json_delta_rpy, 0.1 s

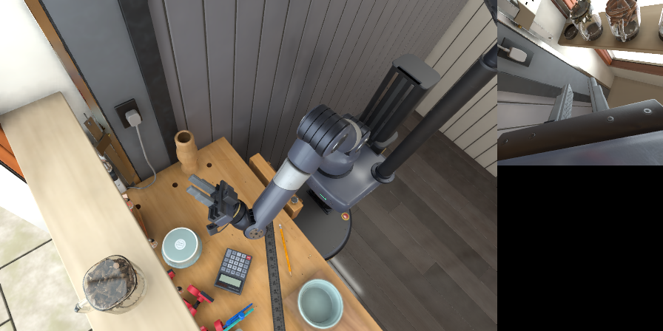R 604 -75 332, 45 -62 64, 57 76 32, 27. Camera 721 238 1020, -33 -35 -87, -80 59 7

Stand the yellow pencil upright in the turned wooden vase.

{"arm": {"position": {"x": -1.1, "y": 7.5, "z": -2.8}, "rotation": {"roll": -4.9, "pitch": 3.0, "yaw": 0.1}}}
